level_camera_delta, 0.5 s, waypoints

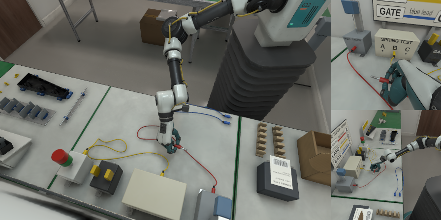R 50 745 298, 46 86 -23, -46 1 -89, 3, tips 17 33 107, 19 57 108, 7 45 65, -10 42 57, -22 41 52. Base. Camera 1587, 0 83 56, 100 0 0

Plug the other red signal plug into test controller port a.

R508481472495562493497t501505498i501496498m500500500r500500500l501499500 B500500500
